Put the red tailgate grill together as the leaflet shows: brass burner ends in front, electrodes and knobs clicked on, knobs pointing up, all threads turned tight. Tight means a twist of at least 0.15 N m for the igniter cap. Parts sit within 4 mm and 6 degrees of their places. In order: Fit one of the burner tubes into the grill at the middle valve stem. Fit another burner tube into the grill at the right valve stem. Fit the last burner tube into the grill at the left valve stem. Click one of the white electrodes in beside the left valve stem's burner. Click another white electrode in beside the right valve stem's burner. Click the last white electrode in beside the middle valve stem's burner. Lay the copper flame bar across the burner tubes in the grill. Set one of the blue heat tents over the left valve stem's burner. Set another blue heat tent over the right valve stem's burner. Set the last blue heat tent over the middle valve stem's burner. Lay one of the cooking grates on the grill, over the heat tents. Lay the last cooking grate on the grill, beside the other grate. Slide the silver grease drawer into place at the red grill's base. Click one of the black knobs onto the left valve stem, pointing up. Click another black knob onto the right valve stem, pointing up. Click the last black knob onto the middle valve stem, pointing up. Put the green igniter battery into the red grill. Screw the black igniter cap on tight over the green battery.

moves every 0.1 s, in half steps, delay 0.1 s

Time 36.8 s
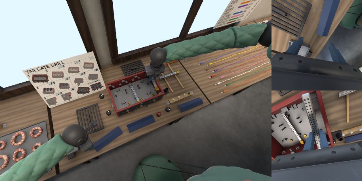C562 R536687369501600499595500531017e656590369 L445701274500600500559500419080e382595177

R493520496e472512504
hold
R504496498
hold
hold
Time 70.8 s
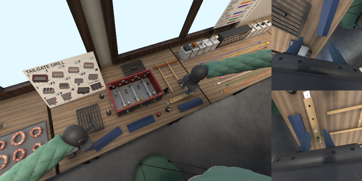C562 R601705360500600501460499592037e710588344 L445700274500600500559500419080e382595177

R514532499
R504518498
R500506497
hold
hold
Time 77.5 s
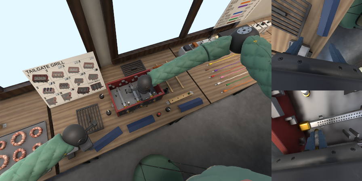C562 R522714348500600500460500592012e634603371 L445701274500600500559500419080e382595177

R503496497500500500510
hold
hold
R503496500
R503494500 L506500500
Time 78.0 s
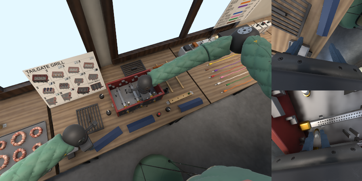C562 R523714347500600500460500592022e634603371 L445700274500600500559500419080e382595177

R503472500 L523506508
R501448499e499474504 L546514518
R503426500e503460506 L572528528
R506416503e509454505 L589538536
R518424519e521456503 L595546539
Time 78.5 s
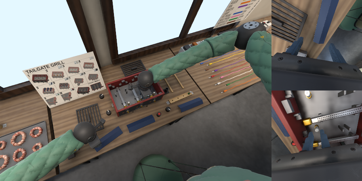C562 R523702348500600500460500592022e636597371 L456705279500600500559500419080e382599187

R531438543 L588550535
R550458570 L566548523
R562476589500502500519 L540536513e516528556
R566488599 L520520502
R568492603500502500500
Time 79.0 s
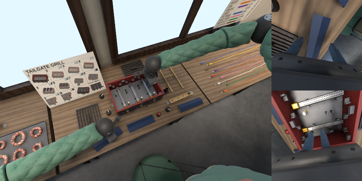C562 R533691364500600500461500592027e648587371 L473717286500600500559500419080e386611209

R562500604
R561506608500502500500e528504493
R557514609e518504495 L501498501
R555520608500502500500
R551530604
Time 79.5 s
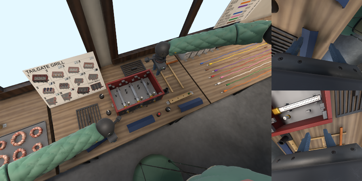C562 R548693392500600499462501592041e662586368 L473718286500600500559500419080e386611210

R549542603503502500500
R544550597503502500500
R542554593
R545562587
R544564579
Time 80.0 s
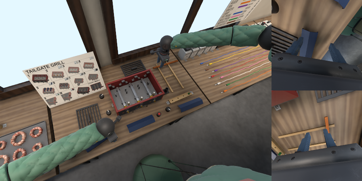C562 R560706420500600499463501593041e663593367 L473718286500600500559500419080e386611210

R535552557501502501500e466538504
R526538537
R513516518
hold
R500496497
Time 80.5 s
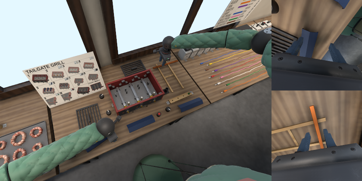C562 R567717431499600500464500593041e660600367 L473718286500600500559500419080e386611210

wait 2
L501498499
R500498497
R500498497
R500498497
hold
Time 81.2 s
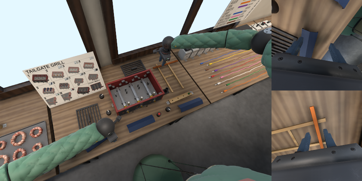C562 R567717431500600500464500593041e660600367 L473718286500600500559500419080e386611210

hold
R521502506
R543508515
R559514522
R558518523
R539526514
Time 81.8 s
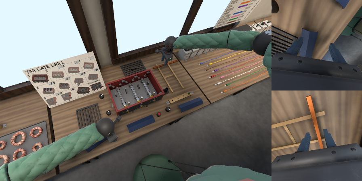C562 R574719434500600500464500593041e663601366 L473718286500600500559500419080e386611210

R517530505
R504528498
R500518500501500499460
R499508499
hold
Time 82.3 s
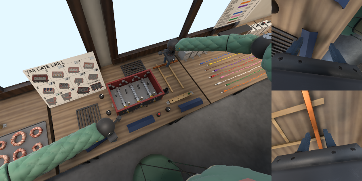C562 R579726437500600500464500593041e663606365 L473718286500600500559500419080e386611210

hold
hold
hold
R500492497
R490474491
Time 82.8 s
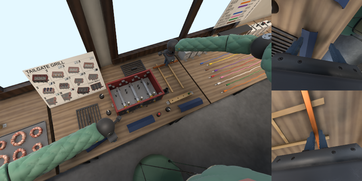C562 R579727437500600500464500593013e663606365 L473718286500600500559500419080e386611210

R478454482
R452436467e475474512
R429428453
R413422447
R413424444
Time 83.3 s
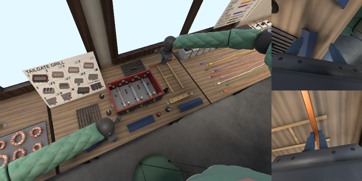C562 R567713429500600501464499593013e662599367 L473718286500600500559500419080e386611210

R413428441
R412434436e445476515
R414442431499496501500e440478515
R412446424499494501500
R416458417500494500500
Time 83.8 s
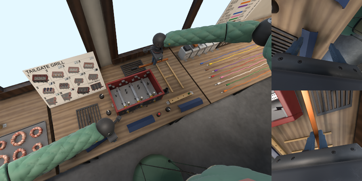C562 R544697413500600500462500593013e654590370 L473718286500600500559500419080e386611210

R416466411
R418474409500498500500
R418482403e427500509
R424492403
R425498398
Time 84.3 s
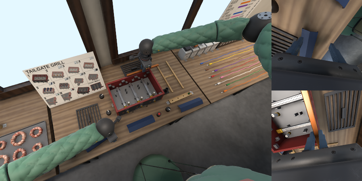C562 R522690389500600501460499592013e640587372 L473718286500600500559500419080e386611210

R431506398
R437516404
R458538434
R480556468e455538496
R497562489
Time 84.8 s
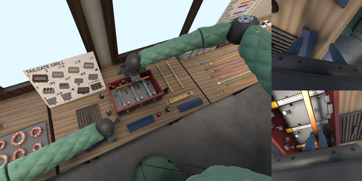C562 R506696367500600500460500592013e624591372 L473718286500600500559500419080e386611210

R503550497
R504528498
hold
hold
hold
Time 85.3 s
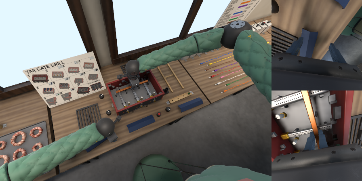C562 R506706366500600500460500592013e621597372 L473718286500600500559500419080e386611210

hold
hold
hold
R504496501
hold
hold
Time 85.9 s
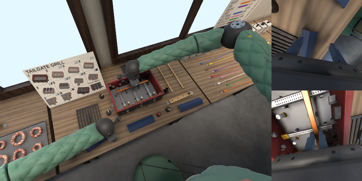C562 R505706367500600500460500592013e621596372 L473718286500600500559500419080e386611210

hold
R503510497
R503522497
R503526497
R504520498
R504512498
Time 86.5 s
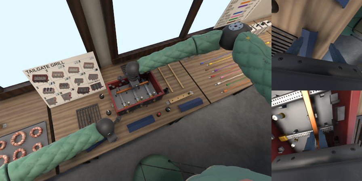C562 R506710366500600500460500592013e620599371 L473718286500600500559500419080e386611210

hold
hold
L480496492
L456494486
L427498479500502500500
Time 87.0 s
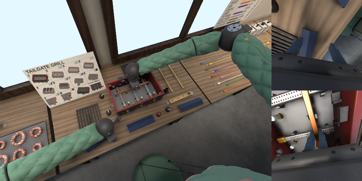C562 R506711366500600500460500592013e620600371 L473718286500600500559500419080e386611209

L413506474e489472438
L428526477500502500500
L458542486
L487544493
L497532500
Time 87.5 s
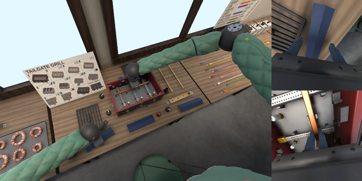C562 R506711366500600500460500592013e620600371 L454723280501600500558500418080e384607195

L501524499
R503498500500500500515 L503518497501500501460
R503498497 L503508497501500501460
L504502498500500500460
L503498500500500500460
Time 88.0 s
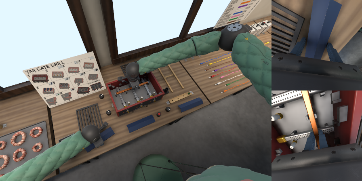C562 R506711367500600500460500592014e620600371 L453730280500600500558500418065e384610196

R503492500 L503494500500500500490
R503472500 L502476507500496500490
R503448500 L499452516500490500490e498482511
R501428499 L499428534500480500500e497476519
R510416495 L499408554500468500500e497474527
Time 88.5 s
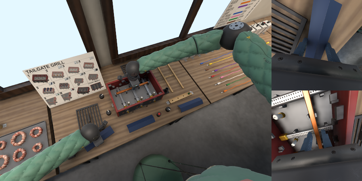C562 R506707367500600500460500592028e621597372 L453726282500600500561500420055e384608196

R546430485 L504402566500456500500e500478538
R584452477 L510406572499448501500
R608470472 L522412577499442501500
R618476470500500500540 L532414584500436500500
R619484468499500499540e597484489 L542424587500434500500
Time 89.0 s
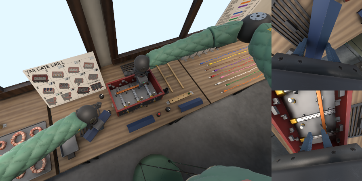C562 R520691363500600501460499592028e637587372 L454702299500600500587500451055e384602205

R618490467499500499540 L547434587500434500500e521500598
R615494470499500499535 L557450588501436501500e527504606
R616500471 L566462588501440501500e534512610
R618506470499502499500 L574478590500444500500e543524616
R618510470500506500500 L576492589500450500500e550524617
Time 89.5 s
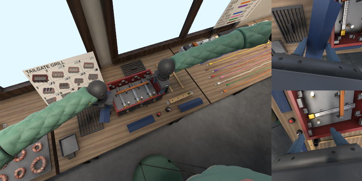C562 R551689355500600500460500592080e666583367 L467687323500600500600500509055e389603228

R616516471 L577508585501462501500
R615524473 L571518579501474501500
R613532471 L554524563503484500500
R609540470e584514450 L530524538
R604548470e577518449 L511514515501500499500
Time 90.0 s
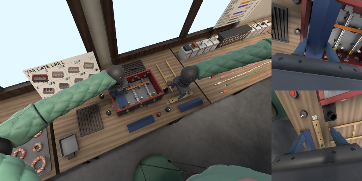C562 R581695348499600500463500593080e695586354 L485690345499600500592501540055e401609253

R595554471e566520452 L500502500
R588566470e551520460
R578572471e541528464
R553560478e525530476
R531546485e511536485
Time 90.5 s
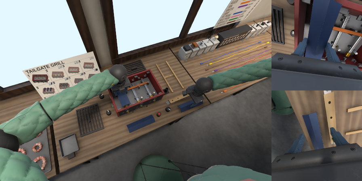C562 R606711341500600500462500593080e714591340 L487692347500600500592500540055e403611255

R512522492e503524494
hold
hold
hold
hold
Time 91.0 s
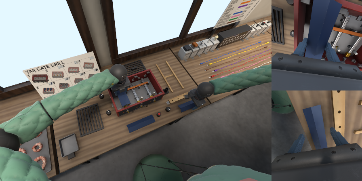C562 R610718340500600500463500593080e717596337 L487692347500600500592500540055e403611256

R500498497
R498498496
R496498496 L497496497
hold
hold
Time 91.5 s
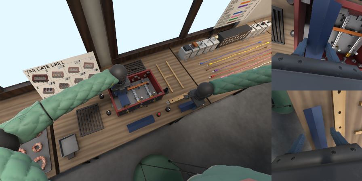C562 R610718339500600500463500593080e717596337 L487692347500600500592500540055e403611255

hold
L500520497
L501542499
R500498497 L501550499
L500542497
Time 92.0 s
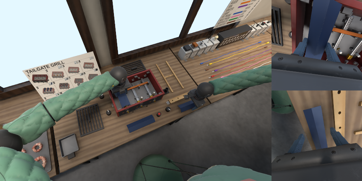C562 R610718339500600500463500593080e717596337 L487698347500600500592500540055e404613256

L497530497
L498522496
L500510497
L500502497
hold
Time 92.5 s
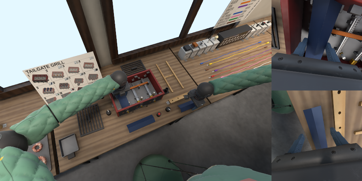C562 R610718339500600500463500593080e717596337 L487705347500600500592500540055e405617256

hold
R514506502
R530516509
R534528510500502500500
R529536507
R516534504
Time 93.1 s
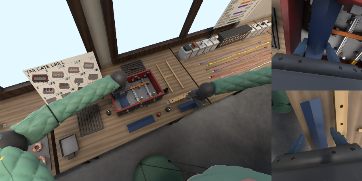C562 R615722341500600500463500593080e720596335 L487705347500600500592500540055e405617256

R504528498
R499520499
R499514499500500500460 L500500497500500500511
R500508497500500500460
R500500497500500500460
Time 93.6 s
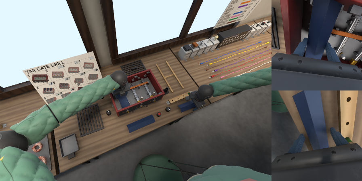C562 R617729342500600500463500593080e718599336 L487705348500600500592500540055e405617256

R500498497500500500460e485498513 L500498497
R500496497500500500490 Le505496510
R498496496501500499490
R497492497501500499490 L497492497
R496474499500502500500 L498476496
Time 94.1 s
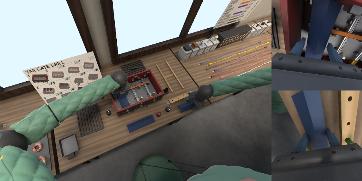C562 R617730342500600500463500593056e717599336 L487705348500600500592500540066e405616256

R492448500500508500500 L496452496
R477420501500518500500 L481436485
R462402506500530500500 L458434475500500500474
R444396511500538500500e480474522 L430450460
R431400516500546500500 L404472447
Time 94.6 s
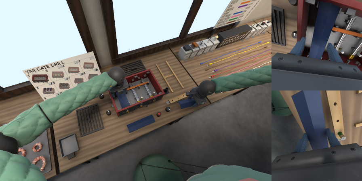C562 R612715343500600500475500597056e720595335 L483694345500600500592500540066e401611252

R417408522500552500500 L391494441500502500500
R410422523499554499500 L396510445500504500500e463488419
R403432528500558500500 L399522445500504500500e470490426
R401444531501560499500 L401532445500504500500e474496425
R394454533500562500500 L404542444e482504431
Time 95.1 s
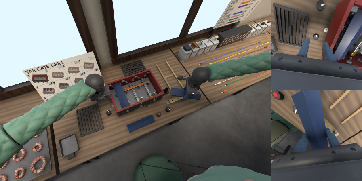C562 R591693349500600500522501597056e708591345 L457693332500600500593500538040e390606229

R389464531500560500500 L410554447500502500500e486510438
R387476532500560500500 L416564450500502500500e491512451
R387486532501556501500 L427566458
R385498533501554501500e379514552 L446558470
R390508534503550500500 L472544483
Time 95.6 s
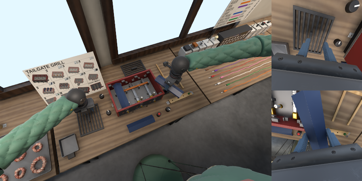C562 R562686358500600499570500571056e683592360 L434708319500600500593500536040e385607211

R394516535500542500500 L488522492
R404522531500536500500
R427522523501524501500
R452520513501514501500
R480508506501506501500
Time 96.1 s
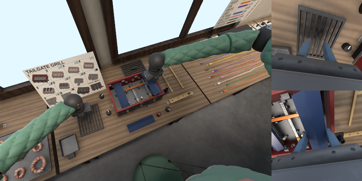C562 R535691366501600499591500542056e656598368 L430715317500600500593500536040e385609209

R496500502
hold
hold
hold
hold
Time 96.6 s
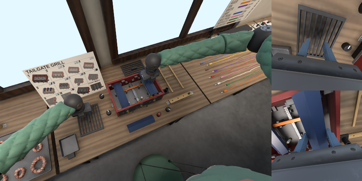C562 R532692367500600500592500540056e653599369 L430715316500600500593500536040e385609208

R504498498 L503498500
R506496500 L504498501
R506496500
hold
L503496500
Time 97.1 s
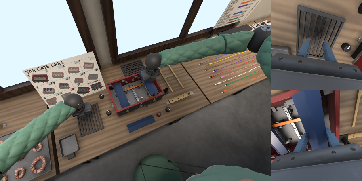C562 R532692367500600500592500540056e654599369 L430715317500600500593500536040e385609209

hold
R504508498
R504530498
R504544498
R503546500501500501500e479526499
R503538500e482522499
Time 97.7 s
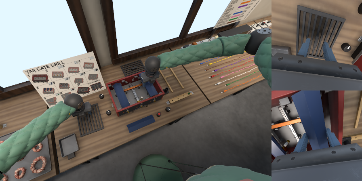C562 R533699367500600500592500540056e653602368 L430715317500600500593500536040e386609209

R503528497e484520499
R503518497e484518499
Re486510501
hold
hold
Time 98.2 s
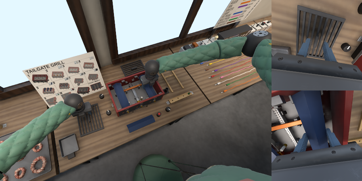C562 R533705367500600500592500540056e652605368 L430715317500600500593500536040e386609209

R501498499500500500511
hold
hold
hold
R503486500
R503460500
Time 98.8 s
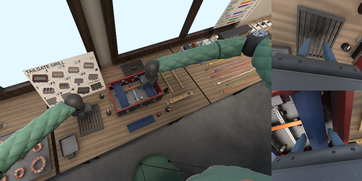C562 R532705367500600500592500540067e651605368 L430715317500600500593500536040e386609209

R502436491500496500500
R503420473500486500500
R503426446500474500513e497466506
R501440411500458500500e486472506
R495464387500442500500e471480508
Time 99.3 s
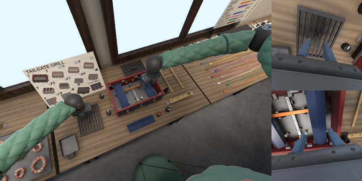C562 R533689360500600500585500552067e654598369 L430715317500600500593500536040e386609209

R491486383499434499500
R487502384499430499500
R481514390499430499500 L503496500
R479526396500430500500
R475538403499430501500e422520505
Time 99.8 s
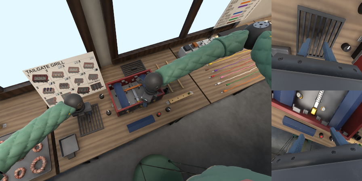C562 R529688330500600500540500592080e644596371 L430715317500600500593500536040e386609209

R472552409499430501500
R467564415500430500500
R464576426500436500500
R461586439499444501500e406546487
R466584455499456501500e423544486
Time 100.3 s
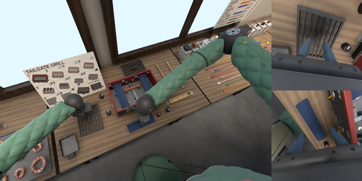C562 R520705308500600500479500598080e622604371 L430715317500600500593500536040e386609209

R475562474500472500500
R488540486500484500500
R498516496
R503502497
hold
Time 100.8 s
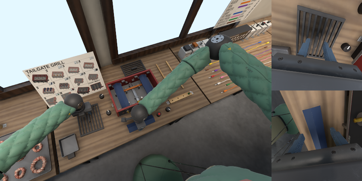C562 R515718303500600500461500592080e610612368 L430715317500600500593500536040e386609209

hold
hold
R517506505
R533516511
R540530513
